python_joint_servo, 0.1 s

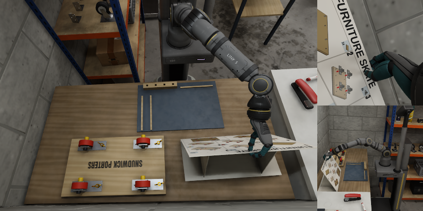R joints -2 56 45 52 -84 45 37, 712 192 265, 35 -28 -89, 92 30 27, 4, tips 13 37 102, 20 54 105, 5 52 105. Torso joints 587. Base. Camera 844 -85 890, -44 -4 -90, 1 100 -5
arm.servo_j([-0.031, 0.969, 0.790, 0.912, -1.465, 0.787, 0.640])
arm.gripper.move(0.004)
arm.move_thumb(0.013, 0.037, 0.102)
arm.move_index(0.020, 0.054, 0.105)
arm.move_middle(0.005, 0.052, 0.105)
torso.move(0.587)
base.move(0.000, 0.000, 0.000)

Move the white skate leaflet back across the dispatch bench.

arm.servo_j([-0.016, 0.907, 0.845, 0.986, -1.454, 0.938, 0.673])
arm.gripper.move(0.000)
arm.move_thumb(0.013, 0.043, 0.100)
arm.move_index(0.019, 0.049, 0.103)
arm.move_middle(0.005, 0.045, 0.102)
